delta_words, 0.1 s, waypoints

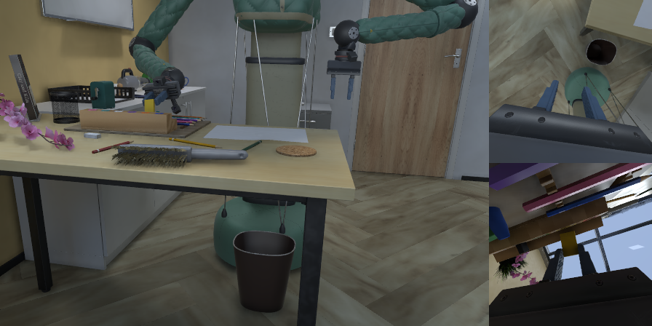R -280 131 1125, -13 26 -96, 98 -11 -17, 28. L 345 117 1316, 0 100 0, -98 0 18, 46. Base. Camera 958, 1 27 96, 100 -2 0

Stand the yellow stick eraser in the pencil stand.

R left 2 down 2 tipaway 0 close 28 L right 0 tipaway 0 B500500500
